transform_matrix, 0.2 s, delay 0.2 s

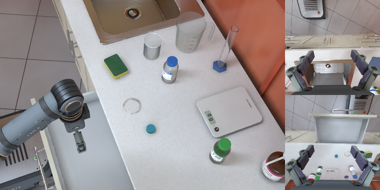R 359 -487 287, 0 0 -100, 0 100 0, 106. L 402 337 194, 0 0 -100, 0 100 0, 106. Camera 320 -973 1340, 23 44 -87, 93 -37 5
right matrix: -1.000 0.000 -0.005 0.359 0.000 1.000 0.000 -0.487 0.005 0.000 -1.000 0.287; gripper: 0.106
left matrix: -1.000 0.000 -0.001 0.402 0.000 1.000 0.001 0.337 0.001 0.001 -1.000 0.194; gripper: 0.106

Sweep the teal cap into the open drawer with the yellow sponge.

right matrix: -1.000 0.000 -0.002 0.359 0.000 1.000 0.000 -0.487 0.002 0.000 -1.000 0.337
left matrix: -1.000 0.000 -0.001 0.402 0.000 1.000 0.000 0.337 0.001 0.000 -1.000 0.245
